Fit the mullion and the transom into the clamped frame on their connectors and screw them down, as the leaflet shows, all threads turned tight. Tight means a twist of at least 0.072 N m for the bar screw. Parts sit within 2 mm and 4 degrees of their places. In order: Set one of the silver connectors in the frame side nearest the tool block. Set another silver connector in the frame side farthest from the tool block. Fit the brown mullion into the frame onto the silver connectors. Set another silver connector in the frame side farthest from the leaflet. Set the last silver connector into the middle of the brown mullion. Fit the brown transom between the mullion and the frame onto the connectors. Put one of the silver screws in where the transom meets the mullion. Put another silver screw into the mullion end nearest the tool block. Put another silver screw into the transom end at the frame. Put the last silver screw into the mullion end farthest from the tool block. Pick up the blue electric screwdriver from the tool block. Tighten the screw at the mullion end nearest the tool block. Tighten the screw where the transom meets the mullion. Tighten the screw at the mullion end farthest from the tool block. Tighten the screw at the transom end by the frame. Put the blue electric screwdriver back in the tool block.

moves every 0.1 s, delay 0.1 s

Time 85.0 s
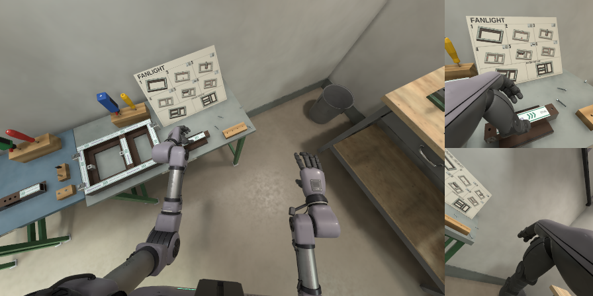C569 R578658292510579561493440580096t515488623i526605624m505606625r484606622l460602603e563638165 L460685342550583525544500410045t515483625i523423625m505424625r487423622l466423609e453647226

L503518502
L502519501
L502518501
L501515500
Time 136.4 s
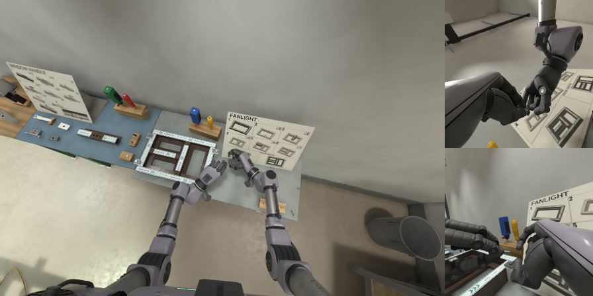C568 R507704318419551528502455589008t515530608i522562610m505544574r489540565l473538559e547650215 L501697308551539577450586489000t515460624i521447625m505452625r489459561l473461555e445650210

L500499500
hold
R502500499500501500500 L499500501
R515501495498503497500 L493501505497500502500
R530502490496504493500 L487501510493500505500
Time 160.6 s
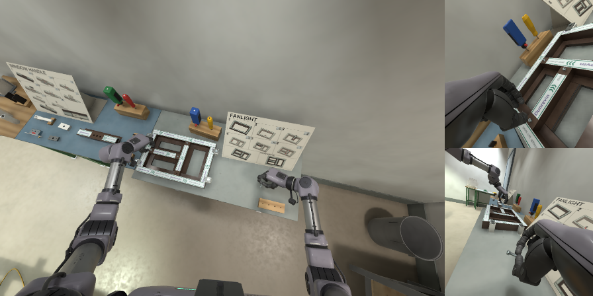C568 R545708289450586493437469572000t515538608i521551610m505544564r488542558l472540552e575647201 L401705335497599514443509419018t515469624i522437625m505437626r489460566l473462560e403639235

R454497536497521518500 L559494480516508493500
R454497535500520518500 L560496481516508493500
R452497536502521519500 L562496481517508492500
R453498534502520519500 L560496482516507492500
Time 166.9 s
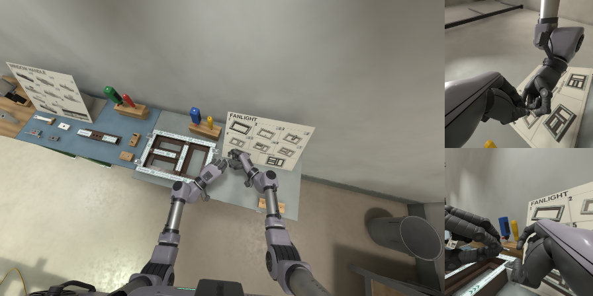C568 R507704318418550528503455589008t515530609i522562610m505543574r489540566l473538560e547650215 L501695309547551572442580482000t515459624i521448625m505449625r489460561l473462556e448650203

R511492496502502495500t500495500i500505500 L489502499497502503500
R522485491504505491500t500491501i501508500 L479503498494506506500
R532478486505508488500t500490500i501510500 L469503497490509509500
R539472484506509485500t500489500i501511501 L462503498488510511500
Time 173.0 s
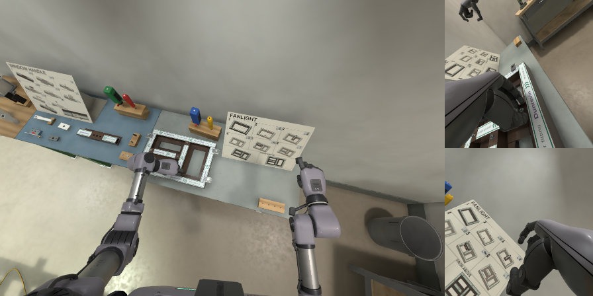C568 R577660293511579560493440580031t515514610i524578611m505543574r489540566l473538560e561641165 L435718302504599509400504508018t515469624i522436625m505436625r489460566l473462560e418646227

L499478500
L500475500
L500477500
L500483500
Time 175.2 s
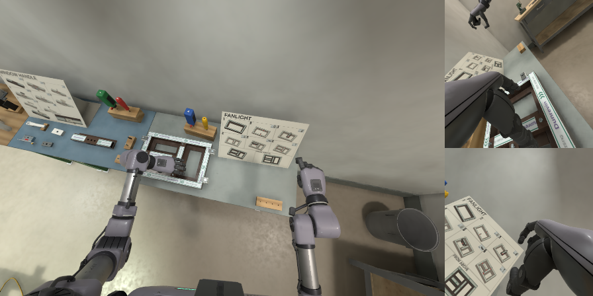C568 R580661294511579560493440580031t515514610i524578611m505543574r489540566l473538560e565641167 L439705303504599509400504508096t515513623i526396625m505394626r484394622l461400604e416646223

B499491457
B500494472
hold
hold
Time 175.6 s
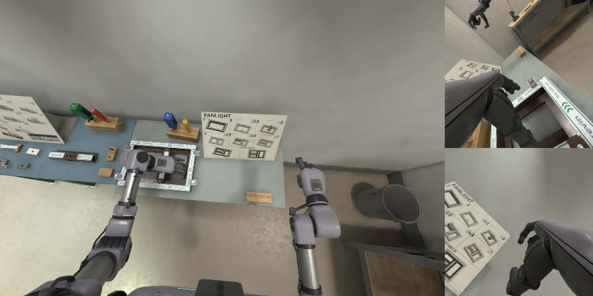C568 R575664294510579561492440580031t515514610i524578611m505543574r489540566l473538560e562644166 L433708301504600509400504506096t515513623i526396625m505394626r484394622l460398603e412649222

hold
hold
hold
L500493509499492500500t500497501i500503501m500503500r500504500l500502501
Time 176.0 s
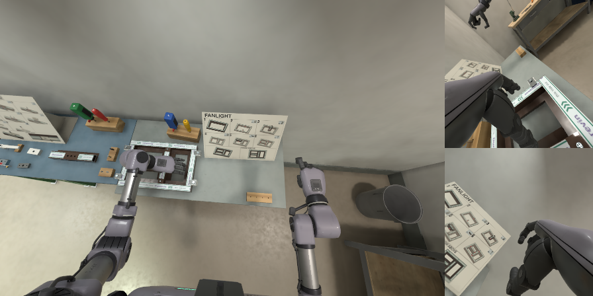C569 R576662290510579561492440580031t515514610i524578611m505543574r489540566l473538560e562642162 L434706298504599509400504507096t515513623i526396625m505394626r484394622l460398603e413647220

L500485519499484500500t500494502i499507501m500507500r501507500l501505502
L500478529499477500500t500491501i499509500m500510499r501509500l501507503
L500475534498472500500t500489501i499508500m500510500r501510500l501506503
L500473537498470500500t500489500i500505498m500510500r501510500l501505503
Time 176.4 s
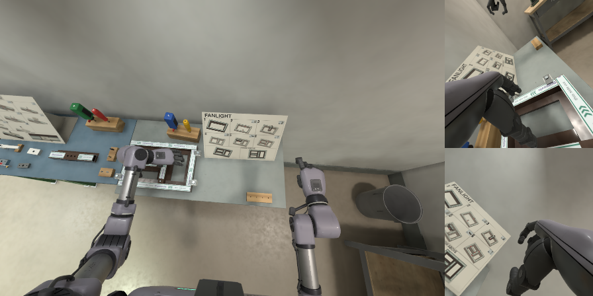C569 R576662290510579561492440580031t515514610i524578611m505543574r489540566l473538560e562642162 L434699307502600508402503480086t515504625i525406627m505402625r485403622l462404606e412647221

L500472537498470500500t500490500i500505499m500510500r500505500l501507503
L500472536498470500500t500497500i500502500m500505500r500505500l502507502
L500472537499470500500t500497500i500504500m500504500r500505500l501503501
L500473536499470500500t500500499i500501500m500501500l501503500
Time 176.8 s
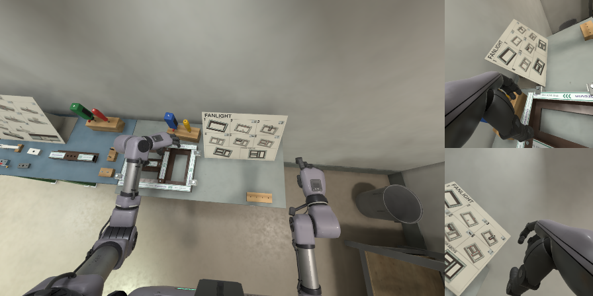C569 R576662290510579561492440580031t515514610i524578611m505543574r489540566l473538560e561642162 L434687323499600504421502439069t515495625i524411626m505412625r485411622l463412609e416647228

L500472536499470500500t500497500i500502500
L500472537499469500500t500499500i500501500m500501500
L500473537499470499500t500499500i500500499
L498478537499473499500t500496500i500501500
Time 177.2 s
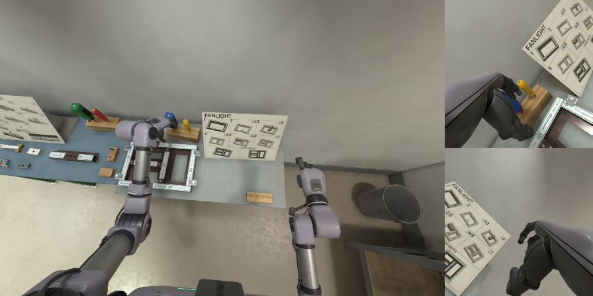C569 R576662290510579561492440580031t515514610i524578611m505543574r489540566l473538560e561642162 L434675339500600502457501410065t515493625i524413626m505414625r486414622l464414609e426646238

L495484537499478500500t500499500i500501500
L491494538499488501500i500502500
L488503537500496501500
L488506532
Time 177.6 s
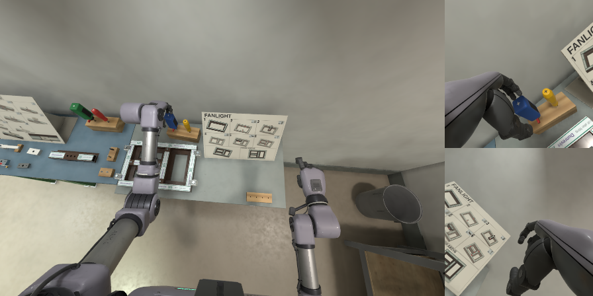C569 R576662290510579561492440580031t515514610i524578611m505543574r489540566l473538560e561642162 L431670356500600500482500402062t515491625i524415625m505414625r486414622l464414609e434641253

L491506525
L495504514
hold
hold
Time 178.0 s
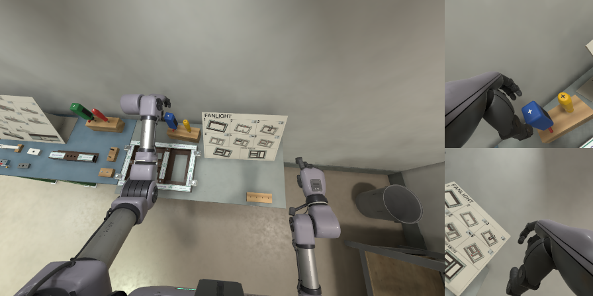C569 R576662290510579561492440580031t515514610i524578611m505543574r489540566l473538560e561642162 L427672365500600500482500402062t515492625i524415625m505414625r486414622l464414609e433634262

hold
L502505499
L504511498500501500500
L505517498
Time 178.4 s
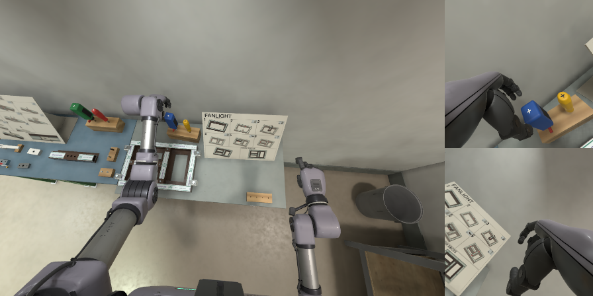C569 R576662290510579561492440580031t515514610i524578611m505543574r489540566l473538560e562642162 L428673364500600500482500402062t515492625i524415625m505414625r486414622l464414609e433634262

L503520499
L501521499
L500521499
L500518500
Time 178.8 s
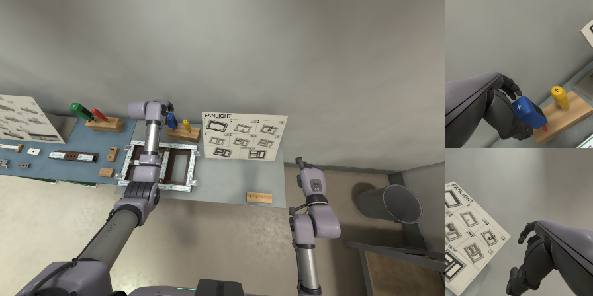C569 R576662290510579560492440580031t515514610i524578611m505543574r489540566l473538560e562642162 L429682364500600500481500402062t515492625i524415625m505414625r486414622l464414609e434635261

L500514500
L500507500
hold
hold
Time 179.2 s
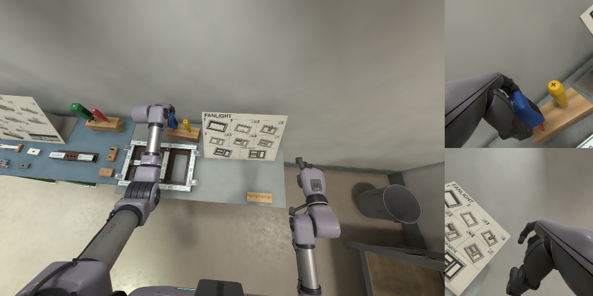C569 R576662290510579560492440580031t515514610i524578611m505543574r489540566l473538560e562642162 L429687364500600500481500402062t515492625i524415625m505414625r486414622l464414609e435635261

hold
Lt500497500i500504500m500504500r500504500l501504500
Lt500496500i499506500m500505500r500505500l501506500
Lt500496500m500505500r500505500l501506500
Lt500496500i500505500m500505500r500505500l501506500
Lt500496500i500505500m500505500r500505500l501506500
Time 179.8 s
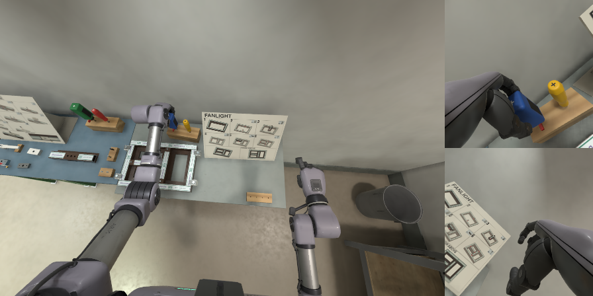C569 R576662290510579561492440580031t515514610i524578611m505543574r489540566l473538560e562642162 L429687364500600500481500402054t515488625i523420625m505419625r486419622l465420609e435635261

Lt500496500i500505500m500505500r500505500l501506500
Lt500496500i500504500m500505500r500505500l501505500
Lt500496500i500504500m500505500r500505500l501505500
Lt500496500i500499500m500505500r500505500l501505500
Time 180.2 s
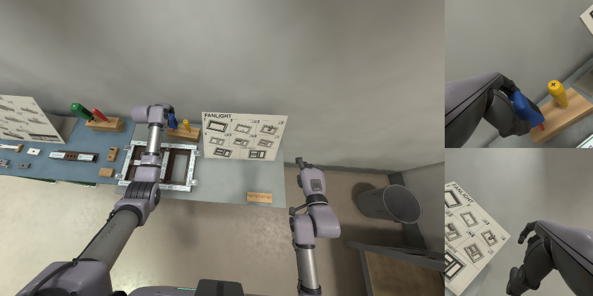C569 R576662290510579561492440580031t515514610i524578611m505543574r489540566l473538560e562642162 L429687364500600500481500402044t515484625i523425625m505425625r487425622l467427609e435635261

Lt500495500m500505500r500505500l501505500
Lt500491498i500504499m500502499r500504500l500501500
Lt502475494i499514498m500506498
Lt504461486i498521495m500511496
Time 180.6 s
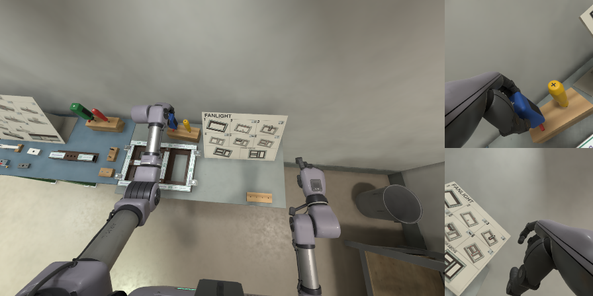C569 R576662290510579561492440580031t515514610i524578611m505543574r489540566l473538560e562642162 L429687364500600500481500402039t515481625i523426625m505427626r487431622l468433609e435635261

Lt504460484i498522494m500514495
L500495500t505459484i498525493m500517495r500501500l500501500
L500485500t505460484r500502500l500502500
L500472501
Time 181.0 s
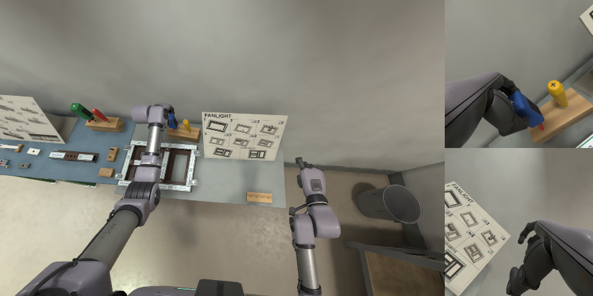C569 R576662290510579560492440580031t515514610i524578611m505543574r489540566l473538560e562642162 L429686364500600500481500402036t514477624i523427625m505426626r487432622l467432609e434636261

L500462501m500517494
L499458500
L499460499
L495471488
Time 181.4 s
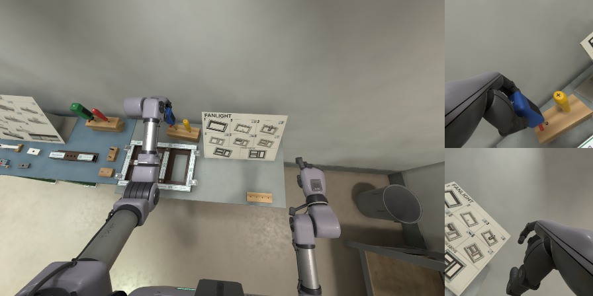C569 R576662290510579560492440580031t515514610i524578611m505543574r489540566l473538560e562642162 L429672364500600501481500402036t514478624i523427626m505426626r488434622l468433609e434635261

L489487470
L482501454
L480508448t507460483
L481510452
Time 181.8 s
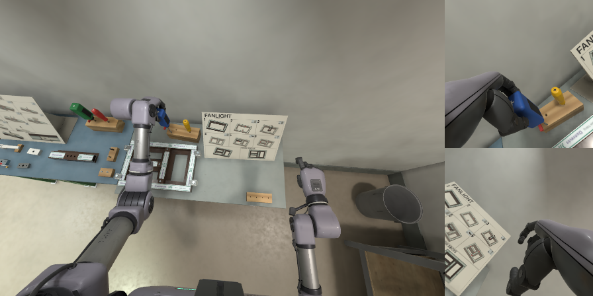C569 R576662290510579560492440580031t515514610i524578611m505543574r489540566l473538560e562642162 L425665352500600501481500402036t513478624i523427626m505426626r488434622l468433609e427640252

L485512461499500500500
L490513474
L496512489
L499508498
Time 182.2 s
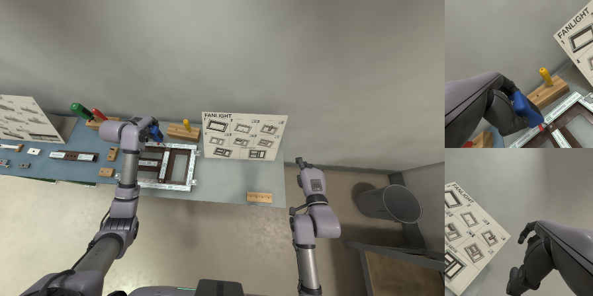C569 R576662290510579560492440580031t515514610i524578611m505543574r489540566l473538560e562642162 L418670335499600500481500402036t514477624i523427626m505426626r488434622l468433609e416645234

L500504501
hold
L500499500
hold
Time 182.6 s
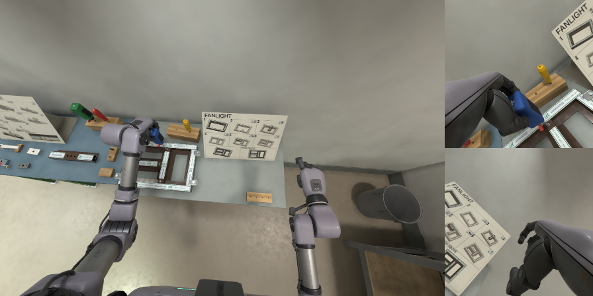C569 R576662290510579560492440580031t515514610i524578611m505543574r489540566l473538560e562642162 L418673334499600500481500402036t514477624i523427626m505426626r488434622l468433609e416645233

L500499500500500499500
L500501501t507460484i498525492
L500502501500500499500
L501502501501500499500
L500502500
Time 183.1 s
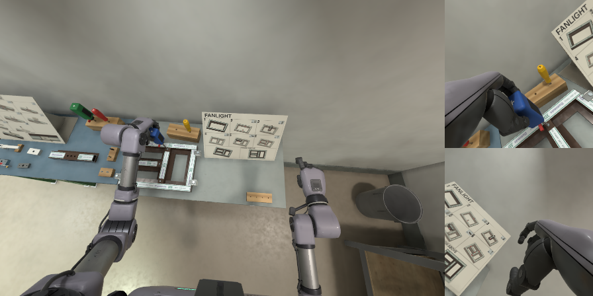C569 R576662290510579560492440580031t515514610i524578611m505543574r489540566l473538560e562642162 L418673334501600500481500402036t515477624i523427626m505427626r488434622l468433609e416645233

L500502500
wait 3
L500502500
L500503499
L500505498
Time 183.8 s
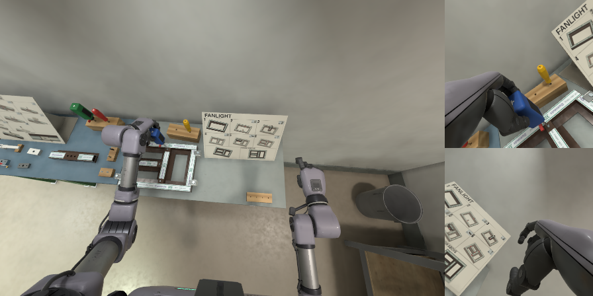C569 R576662290510579561492440580031t515514610i524578611m505543574r489540566l473538560e562642162 L418674335501600501481501402036t515477624i523427626m505427626r488434622l468433609e416645232

hold
L500505497
hold
hold
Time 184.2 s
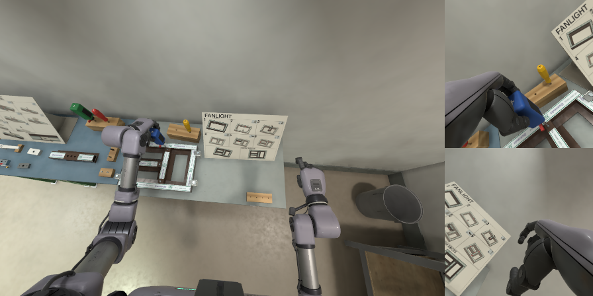C569 R576662290510579561492440580031t515514610i524578611m505543574r489540566l473538560e562642162 L418674334501600501481501402036t515477624i523427626m505427626r488434622l468433609e416646232

L500505498
hold
L500505498500501500500
hold
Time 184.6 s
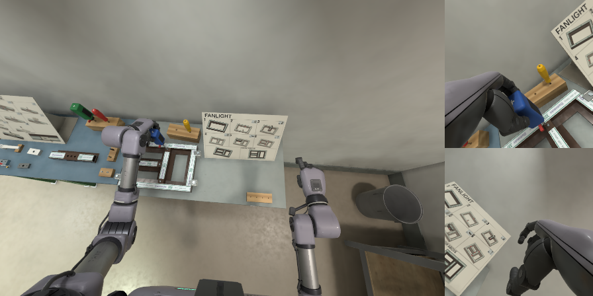C569 R576662290510579561492440580031t515514610i524578611m505543574r489540566l473538560e562642162 L418674334501600501481501402036t516477624i523427626m505427626r488434622l468433609e416646232

hold
hold
hold
hold
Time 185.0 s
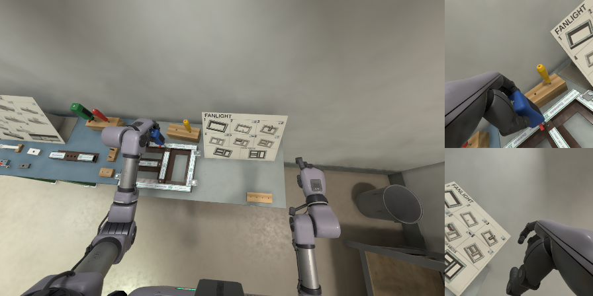C569 R576662290510579561492440580031t515514610i524578611m505543574r489540566l473538560e562642162 L418674334501600501481501402036t516477624i523427626m505427626r488434622l468433609e415646232

hold
L501505499
hold
L501505499499501499500
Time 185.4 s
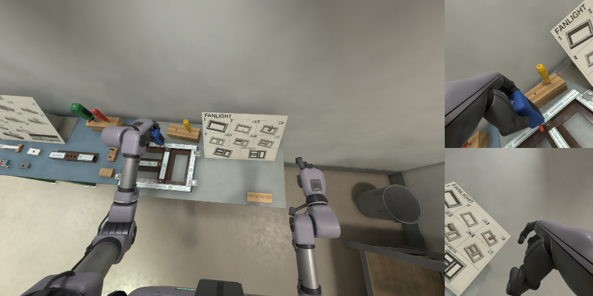C569 R576662290510579561492440580031t515514610i524578611m505543574r489540566l473538560e562642162 L418675334501600501481501402036t516477624i523427626m505427626r488434622l468433609e416646232

hold
hold
hold
L500505498
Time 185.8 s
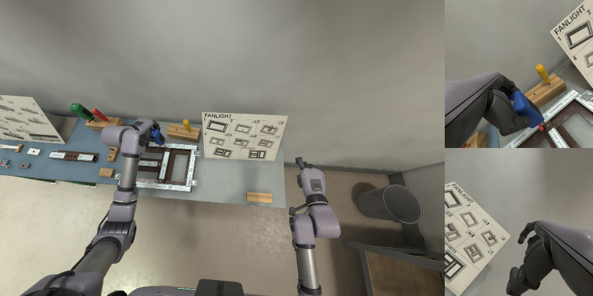C569 R576662290510579561492440580031t515514610i524578611m505543574r489540566l473538560e562642162 L418675334502600500480501402036t516477624i523427626m505427626r488434622l468433609e415645232

hold
L500505498500501500500
hold
hold
